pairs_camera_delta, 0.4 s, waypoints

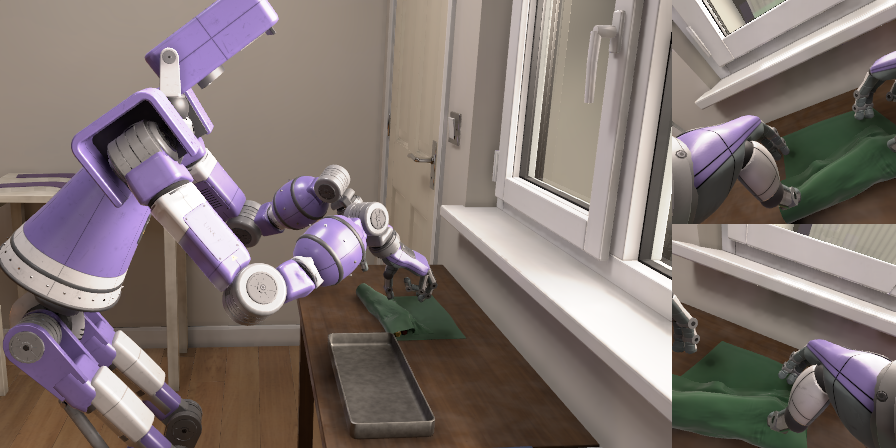R 150 151 1481, -6 86 51, 99 1 11, 50, tips 15 15 124, 24 79 126, 6 79 125, -10 40 66. L 99 96 1619, 2 99 12, -94 6 -33, 50, tips 15 -15 124, 24 -79 125, 6 -79 125, -10 -40 66. Base. Camera 584, 3 -97 -25

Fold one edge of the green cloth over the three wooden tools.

R: position x=-2 y=+0 z=-1 rotation rx=+2.0 ry=-0.1 rz=+0.5 grip=+1 thumb thumb_x=+0 thumb_y=+0 thumb_z=+0 index index_x=+0 index_y=+0 index_z=+0 middle middle_x=+0 middle_y=+0 middle_z=+0 ring ring_x=+0 ring_y=+0 ring_z=+0 | L: position x=-2 y=+6 z=-2 rotation rx=+1.6 ry=-1.5 rz=+1.0 grip=+1 thumb thumb_x=+0 thumb_y=+0 thumb_z=+0 index index_x=+0 index_y=-1 index_z=+0 middle middle_x=+0 middle_y=-1 middle_z=+0 ring ring_x=+0 ring_y=+0 ring_z=+0 | base forward=+0 left=+0 turn_left=+0.0
